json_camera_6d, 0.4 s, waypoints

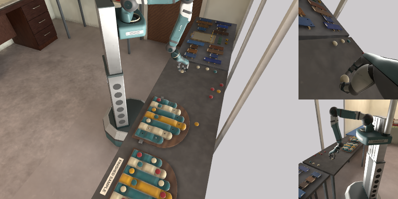R 262 -232 1492, -2 67 74, 99 9 -6, 12, tips 15 28 124, 15 67 125, 7 44 71. Base. Camera 997, 2 -67 -74
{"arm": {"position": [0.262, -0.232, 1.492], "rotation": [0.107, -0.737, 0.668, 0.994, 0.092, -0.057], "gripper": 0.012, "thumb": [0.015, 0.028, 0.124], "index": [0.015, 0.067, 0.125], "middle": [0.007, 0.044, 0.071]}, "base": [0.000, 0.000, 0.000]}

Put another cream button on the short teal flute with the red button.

{"arm": {"position": [0.239, -0.191, 1.406], "rotation": [0.331, -0.696, 0.637, 0.943, 0.261, -0.206], "gripper": 0.000, "thumb": [0.015, 0.031, 0.123], "index": [0.015, 0.063, 0.125], "middle": [0.007, 0.044, 0.070]}, "base": [0.000, 0.000, 0.000]}
